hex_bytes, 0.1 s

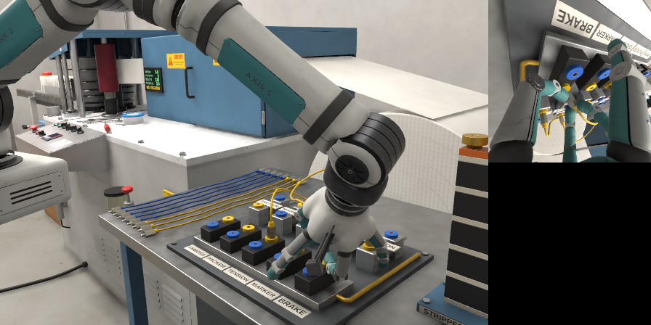R 122 318 619, -7 81 58, -10 -59 80, 21, tips 0 -16 131, 91 -30 145, 12 16 133, -11 16 133, -89 -29 145. Base. Camera 1189, -1 26 97, 100 3 0

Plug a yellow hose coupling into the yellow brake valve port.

8037F07FD800800800F518008127EA80080080082C7EE8067D07E97FB800800800800800800
